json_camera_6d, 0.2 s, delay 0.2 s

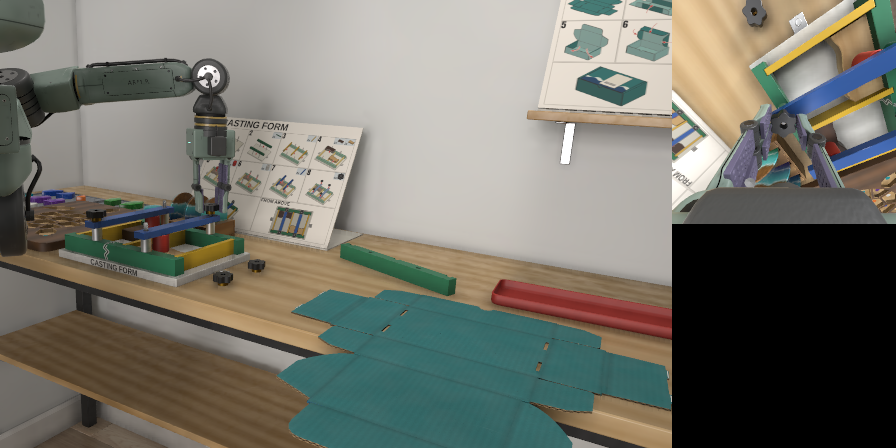R -254 -43 1115, -5 98 21, -85 7 -52, 31. Base. Camera 1173, 6 -97 -22
{"arm": {"position": [-0.254, -0.043, 1.115], "rotation": [0.522, 0.209, -0.827, -0.851, 0.067, -0.520], "gripper": 0.031}, "base": [0.000, 0.000, 0.000]}

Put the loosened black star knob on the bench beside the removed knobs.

{"arm": {"position": [-0.254, -0.045, 1.115], "rotation": [0.998, 0.060, -0.028, -0.040, 0.207, -0.978], "gripper": 0.000}, "base": [0.000, 0.000, 0.000]}
